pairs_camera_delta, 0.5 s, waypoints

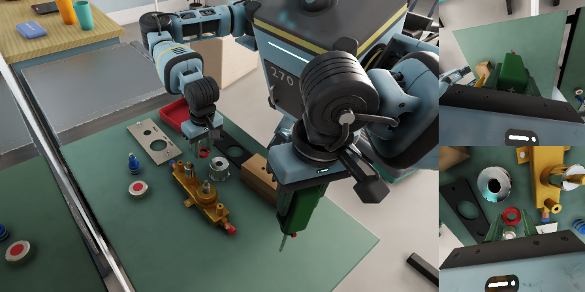R -51 14 869, -3 72 69, -79 41 -45, 37. L 125 91 457, -1 72 70, -96 19 -20, 42. Base. Camera 1517, 2 -72 -69

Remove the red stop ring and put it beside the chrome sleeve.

R: position x=-2 y=+28 z=+45 rotation rx=+0.2 ry=-0.3 rz=-0.4 grip=+16 | L: position x=+0 y=-1 z=-1 grip=-12
